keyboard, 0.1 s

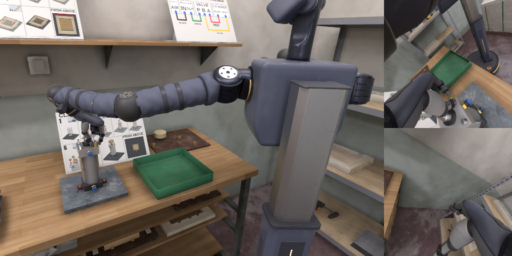R 432 279 1281, 0 100 0, 5 0 100, 96, tips 15 -12 123, 21 106 124, 4 106 125, -13 107 122, -28 104 102. L -369 416 867, 0 100 0, -94 0 -35, 3, tips 20 -34 124, 16 -60 125, 7 -45 62, -10 -43 56, -22 -41 51. Camera 647, 1 37 93, 100 -4 0

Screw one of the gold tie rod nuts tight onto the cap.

L> x3 thumb 6 17 6 index -3 -17 7
